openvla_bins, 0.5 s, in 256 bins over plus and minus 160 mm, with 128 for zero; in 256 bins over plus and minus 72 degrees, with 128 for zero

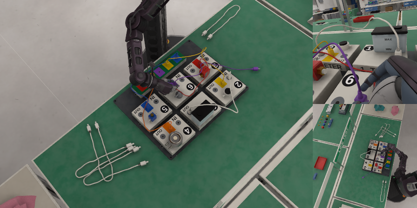R 89 -100 1617, 59 -19 78, 67 65 -35, 10, tips 12 24 104, 13 55 105, 5 37 59, -8 33 54, -18 34 48. Base. Camera 1486, -5 -44 -90

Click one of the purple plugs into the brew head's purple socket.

128 127 126 128 128 128 20 129 132 128 128 125 128 128 128 131 128 128 128 129 127 130 128 128 128
